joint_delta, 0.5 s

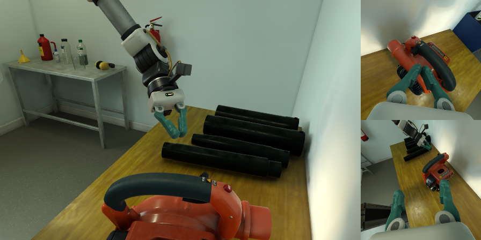R joints 86 96 107 121 128 -62 -49, 430 -154 596, 26 79 -56, 96 -23 13, 72. L joints 26 59 12 83 -104 -37 -126, 629 213 401, 60 -53 -59, -65 -76 2, 0. Torso joints 936. Camera 792 -180 648, -33 82 -46, 92 38 2

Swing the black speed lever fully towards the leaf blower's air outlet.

R501501500501501500500500 L451551474406458492563500
